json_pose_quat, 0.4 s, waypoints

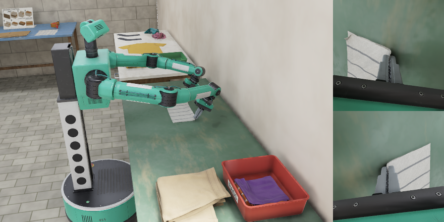R 663 -173 20, -53 -2 -85, -85 0 53, 2. L 660 165 21, -53 0 -85, 85 1 -53, 2. Base. Camera 222 -1931 968, 13 89 -45, 99 -16 -3
{"right": {"position": [0.663, -0.173, 0.020], "rotation": [0.200, 0.682, -0.678, -0.189], "gripper": 0.002}, "left": {"position": [0.660, 0.165, 0.021], "rotation": [0.194, -0.676, -0.685, 0.192], "gripper": 0.002}, "base": [0.000, 0.000, 0.000]}

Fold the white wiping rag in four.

{"right": {"position": [0.673, -0.172, 0.026], "rotation": [0.174, 0.689, -0.684, -0.166], "gripper": 0.024}, "left": {"position": [0.668, 0.166, 0.027], "rotation": [0.169, -0.683, -0.690, 0.170], "gripper": 0.024}}
